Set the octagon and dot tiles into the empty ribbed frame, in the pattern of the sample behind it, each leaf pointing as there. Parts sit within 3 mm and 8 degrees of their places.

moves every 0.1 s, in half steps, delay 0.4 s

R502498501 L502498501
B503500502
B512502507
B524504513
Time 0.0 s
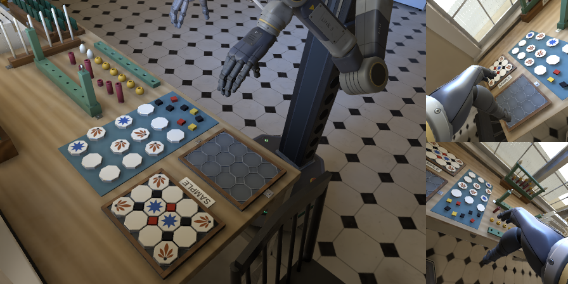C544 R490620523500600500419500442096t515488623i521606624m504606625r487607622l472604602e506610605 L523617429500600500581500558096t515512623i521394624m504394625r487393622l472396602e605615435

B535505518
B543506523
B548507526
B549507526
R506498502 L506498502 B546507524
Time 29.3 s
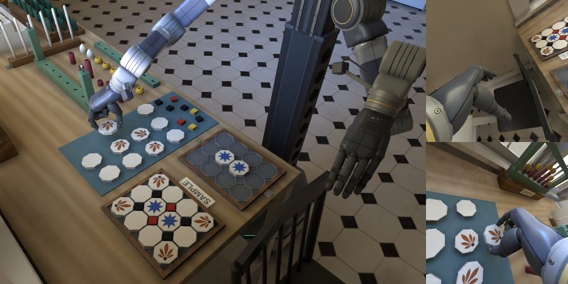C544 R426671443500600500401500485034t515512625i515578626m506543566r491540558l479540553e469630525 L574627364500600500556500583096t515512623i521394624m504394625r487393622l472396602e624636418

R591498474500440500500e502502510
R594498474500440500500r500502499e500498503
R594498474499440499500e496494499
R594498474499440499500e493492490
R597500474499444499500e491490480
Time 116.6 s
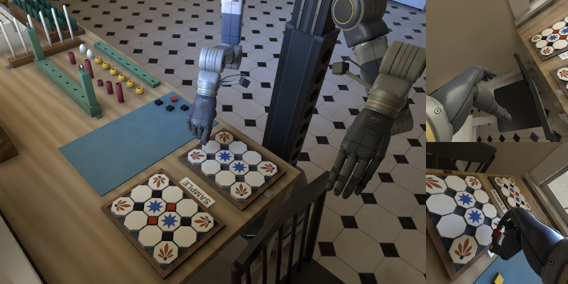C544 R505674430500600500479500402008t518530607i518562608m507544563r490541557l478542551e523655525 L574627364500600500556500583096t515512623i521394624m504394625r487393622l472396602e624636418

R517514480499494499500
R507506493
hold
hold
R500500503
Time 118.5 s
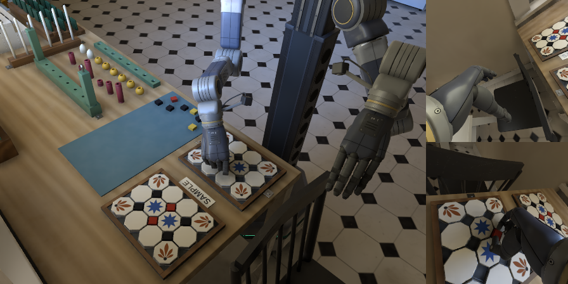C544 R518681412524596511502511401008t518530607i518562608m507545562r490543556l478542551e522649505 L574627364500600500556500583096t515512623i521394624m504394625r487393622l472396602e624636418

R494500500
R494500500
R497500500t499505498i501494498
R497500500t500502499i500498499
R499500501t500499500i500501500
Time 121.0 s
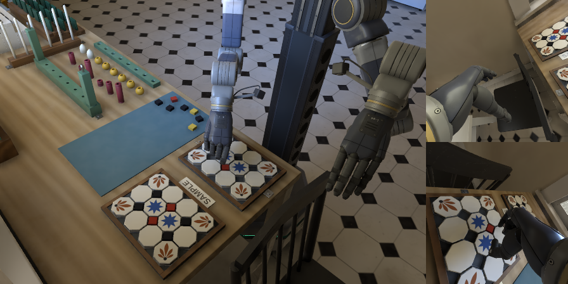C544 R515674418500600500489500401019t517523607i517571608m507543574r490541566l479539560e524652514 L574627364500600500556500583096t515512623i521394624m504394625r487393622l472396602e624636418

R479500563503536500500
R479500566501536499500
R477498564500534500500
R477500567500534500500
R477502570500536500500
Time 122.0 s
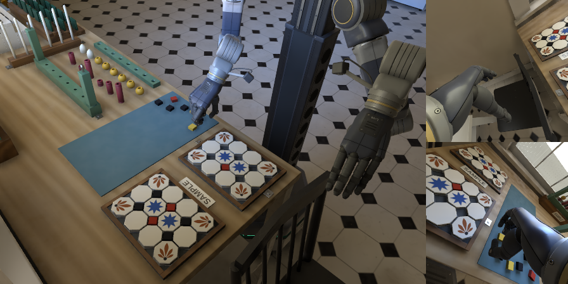C544 R502674456500600499428499430019t517523607i517571608m507543574r490541566l479539560e525655545 L574627364500600500556500583096t515512623i521394624m504394625r487393622l472396602e624636418

R496510516
hold
hold
hold
hold
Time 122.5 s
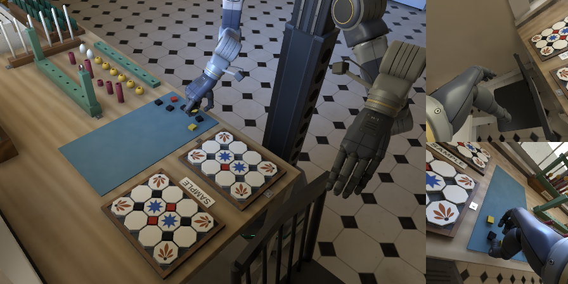C544 R497678468500600500416500445019t517523607i517571608m507543574r490541566l479539560e525653557 L574627364500600500556500583096t515512623i521394624m504394625r487393622l472396602e624636418

R500510500
R500520500499498501500
R501522501e492496511
R501520501
R500516503500500500500
R499512504
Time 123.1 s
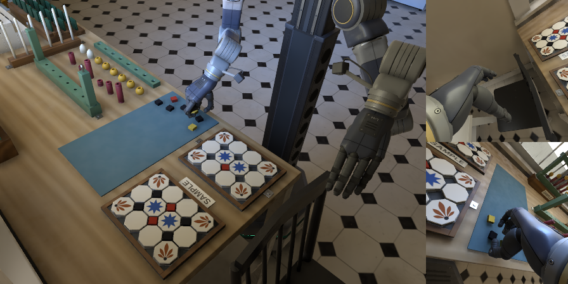C544 R497679468500600500417500445019t517523607i517571608m507543574r490541566l479539560e525652557 L574627364500600500556500583096t515512623i521394624m504394625r487393622l472396602e624636418

hold
hold
R500498500t501504500i501496500
Ri501495500
Rt501504500i501495500
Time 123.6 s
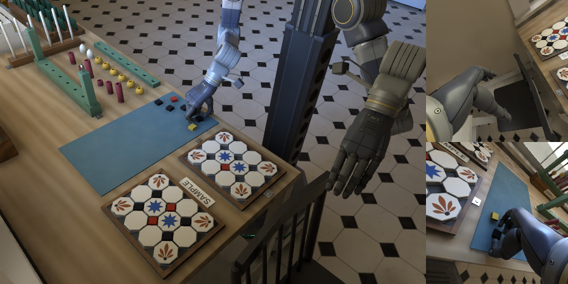C544 R497684468500600500417500444019t517523607i517571608m507543574r490541566l479539560e524652560 L574627364500600500556500583096t515512623i521394624m504394625r487393622l472396602e624636418

Ri500495500
Rt500502500i500495500
Rt500502500i500495500
Rt500503500i501495500
R500500503t500503500i501495500
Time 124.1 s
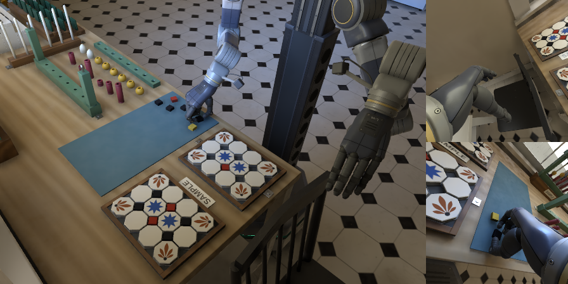C544 R497684468500600500417500444012t517527607i518566608m507543574r490541566l479539560e524652559 L574627364500600500556500583096t515512623i521394624m504394625r487393622l472396602e624636418

Rt500501499i500498499
Rt500503497i500496497m500500498r500500498l500501498
Rt500506497i501494496m500500497r500500497l501500497
Rm500500497l501500497
R500496503m500500497r500500497l501500497
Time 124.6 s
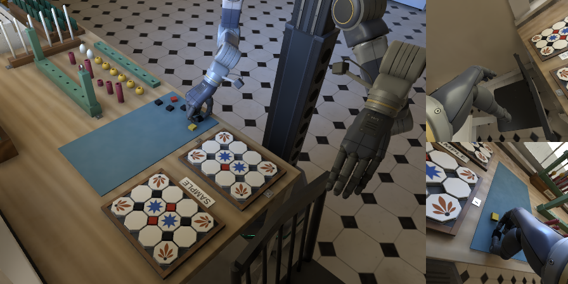C544 R497684468499600500417500444008t517529607i518561609m507543574r490541566l479539560e524652559 L574627364500600500556500583096t515512623i521394624m504394625r487393622l472396602e624636418

R501482501500498500500m500500497r500500497
R503464494500494500500t500505497m500500497l500500498
R515454467500486500500m500500497r500500497l500500498
R530456437500476500500
R539472419500468500500m500500497r500501497l500501498
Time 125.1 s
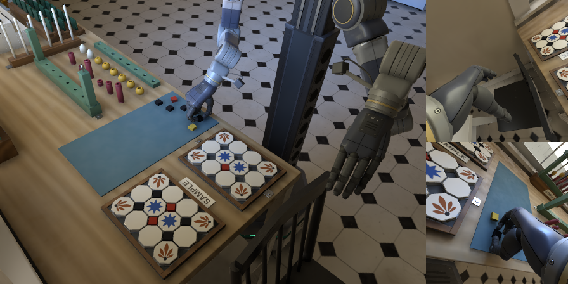C544 R498683468500600500417500444008t518530607i518561608m507544570r490540562l479539556e524652560 L574627364500600500556500583096t515512623i521394624m504394625r487393622l472396602e624636418

R542486413500464500500
R541494414500462500500m500500497l500501498
R538498420499462499500m500501498r499501498
R537500424499462499500
R537498424497462500500
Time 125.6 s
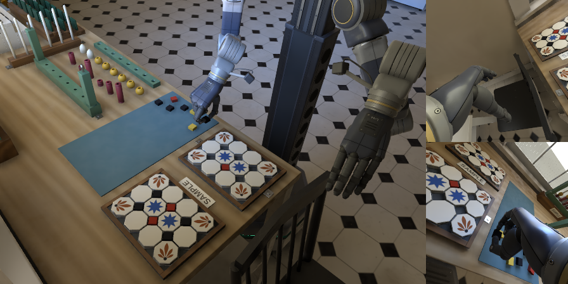C544 R504674453499600500430500428008t518530607i518562608m507544566r490541558l479540553e524655546 L574627364500600500556500583096t515512623i521394624m504394625r487393622l472396602e624636418

R537498421497464500500r500502499l500501499
R538500420499464499500
R538500417499462499500
R539500416499464499500
R539508419497468500500
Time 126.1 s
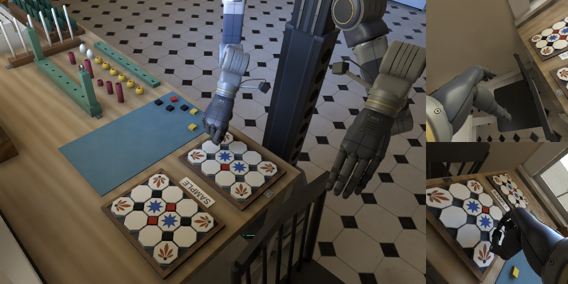C544 R515673430499600500461500408008t518530607i518562608m507545563r490542556l478541551e525655527 L574627364500600500556500583096t515512623i521394624m504394625r487393622l472396602e624636418

R534514427497474500500e506476442
R523516450499482499500
R515516473499490499500
R505510491
hold
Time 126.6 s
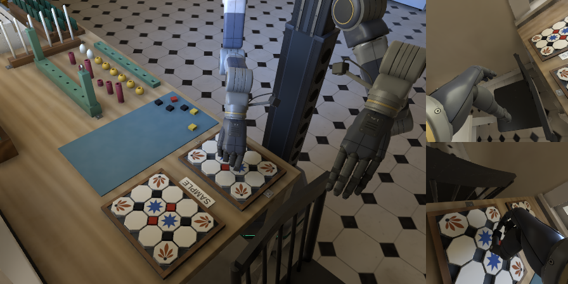C544 R525675407499600500493500400008t518530607i518562608m507545563r490543555l478542550e525650508 L574627364500600500556500583096t515512623i521394624m504394625r487393622l472396602e624636418

R500500503
hold
hold
hold
hold
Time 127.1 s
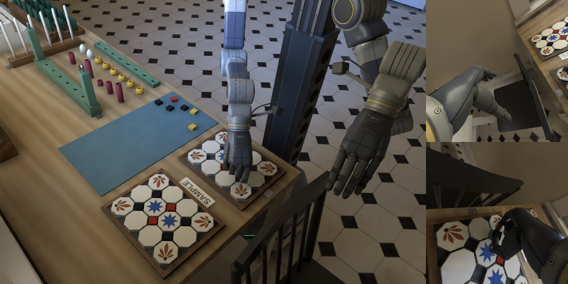C544 R528678401500600500499500400008t518530607i518562608m507545563r490543555l478542550e525647502 L574627364500600500556500583096t515512623i521394624m504394625r487393622l472396602e624636418

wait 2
R500504503507500487500
R499510501514500471500
R497512503515500467500
R497512503513498469500
R500510503509498479500
R500506503504500490500
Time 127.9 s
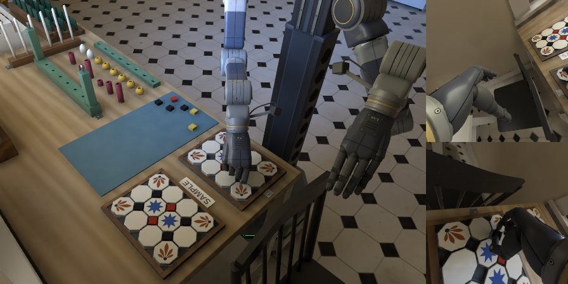C544 R528679401507600503499503400008t518530607i518562608m507545563r490543555l478542550e525647501 L574627364500600500556500583096t515512623i521394624m504394625r487393622l472396602e624636418

hold
R500500503
R499500501
R497500500
R496500499
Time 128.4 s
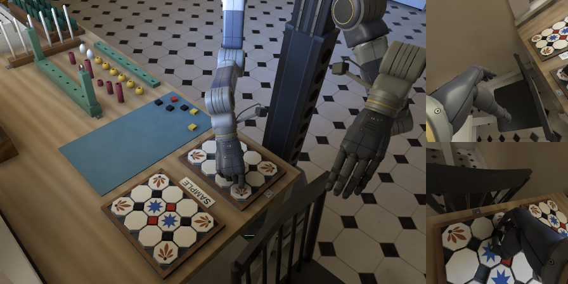C544 R529681401526596512502512401008t518530607i518562608m507545563r490543555l478542550e523644496 L574627364500600500556500583096t515512623i521394624m504394625r487393622l472396602e624636418

R496500499t500504498i501495498
Rt500501499i500498499
Rt500499500i500501500
Rt500498500i500502500
Rt500496500i500504500
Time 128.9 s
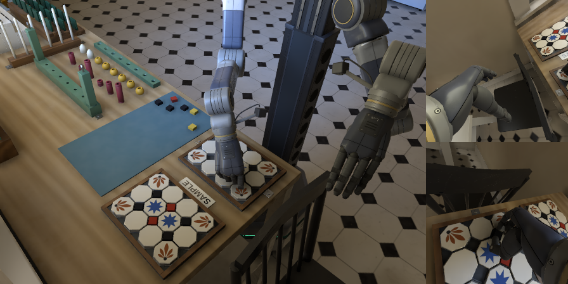C544 R528681401526596512501512401008t518530607i518561608m507545563r490543555l478542550e523644496 L574627364500600500556500583096t515512623i521394624m504394625r487393622l472396602e624636418

Rt499495500i499506500
Rt499495500i498510500m500499505r500498504l501498502
Rt499497499i498509500m500500506l500498505
Ri499508500m500500506r500498507l500499504
R500500503m499500506r500500504l500499506
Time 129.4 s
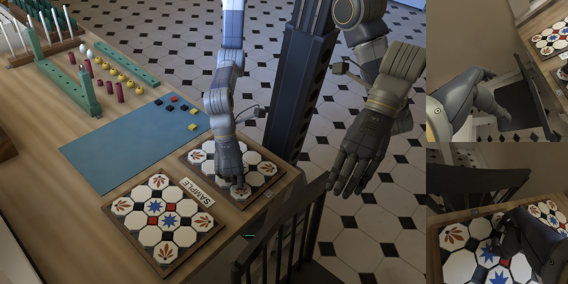C544 R528682400526596512501512401012t518527607i518563607m507545563r490543555l478542550e523644496 L574627364500600500556500583096t515512623i521394624m504394625r487393622l472396602e624636418

R500500503499500501500i499503501m499499505r500500502
R502494504492500514500r500500502l501499504
R506488506486500529500i500500501r500500502l501500502
R507482504485500536500t500501500i500498500r500500502
R504478507485500533500i500496500r500500502
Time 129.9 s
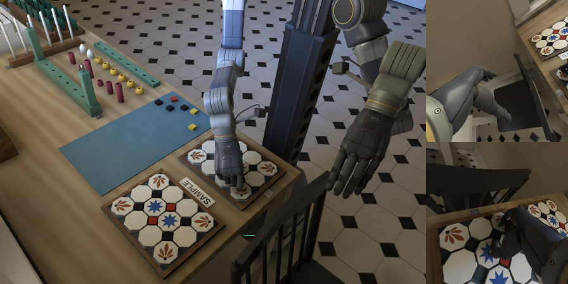C544 R528681400526596512501512401021t517523606i517573607m506544572r490541562l478539557e523644496 L574627364500600500556500583096t515512623i521394624m504394625r487393622l472396602e624636418

R497474514492502520500
R485472524497504506500i500498500r500499501
R467478549500508500500
R449484573500512500500
R438492588500516500500
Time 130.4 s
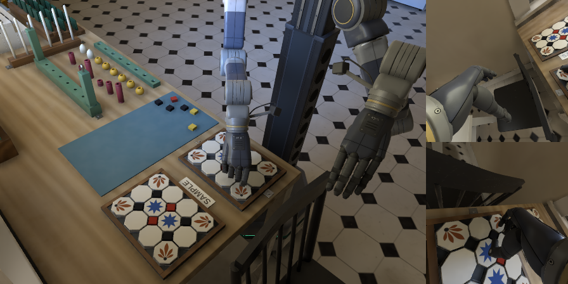C544 R528678401501600500500500400019t517523606i517572608m506543574r490541565l479539560e525647502 L574627364500600500556500583096t515512623i521394624m504394625r487393622l472396602e624636418

R437496592500518500500
R437500592500520500500
R437500592503522500500
R437500592503522500500
R437500592500522500500
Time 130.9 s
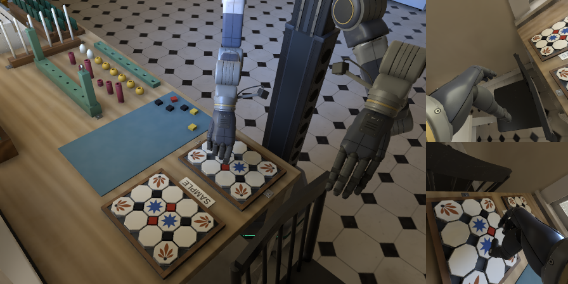C544 R516673418500600499489499401018t517524606i517571608m506543574r490540566l479539560e524652513 L574627364500600500556500583096t515512623i521394624m504394625r487393622l472396602e624636418

R437500592500522500500
R437500592501522501500
R437500592501522501500
R437500592500522500500
R437500592500520500500
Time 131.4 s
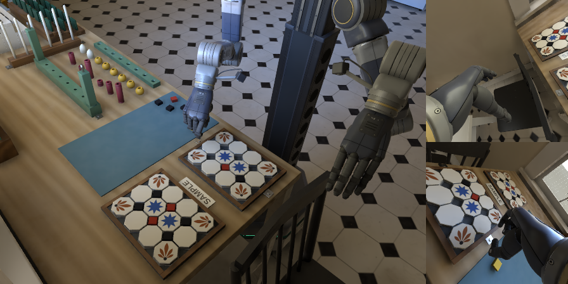C544 R500673440500600499470500405018t517524606i517571608m506543574r490540566l479539560e525655534 L574627364500600500556500583096t515512623i521394624m504394625r487393622l472396602e624636418

R438502588500518500500
R442510580500516500500
R452518570503512500500e516492527
R469518550503508500500
R481516529500504500500
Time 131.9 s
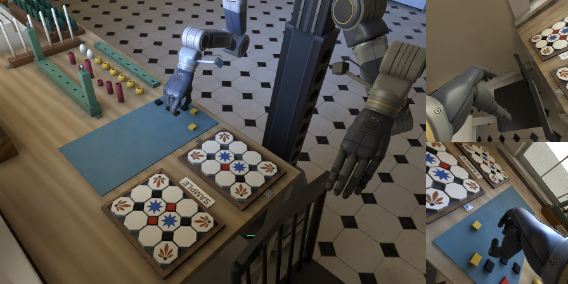C544 R481673468500600499450499414018t517524606i517571608m506543574r490540566l479539560e530654550 L574627364500600500556500583096t515512623i521394624m504394625r487393622l472396602e624636418

R492510514
R497504506
hold
hold
hold
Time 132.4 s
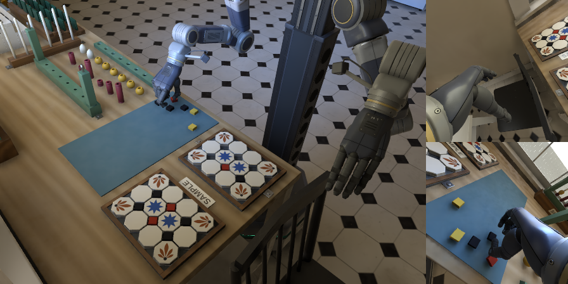C544 R471678482500600500443500418018t517524606i517571608m506543574r490540566l479539560e535652556 L574627364500600500556500583096t515512623i521394624m504394625r487393622l472396602e624636418

R503510503
R503520503
R501522501
R501520501
R501516501
R500510503
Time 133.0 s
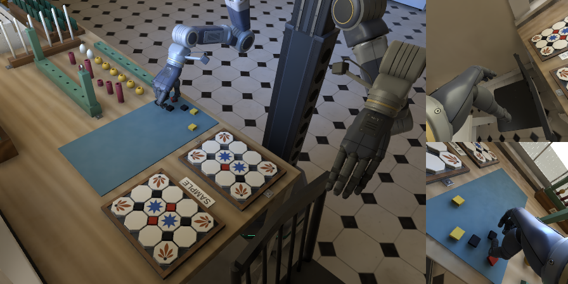C544 R471680482500600500443500418018t517524606i517571608m506543574r490540566l479539560e535652557 L574627364500600500556500583096t515512623i521394624m504394625r487393622l472396602e624636418

R500506503
hold
hold
Rt501503500i501496500
Rt501504500i501495500
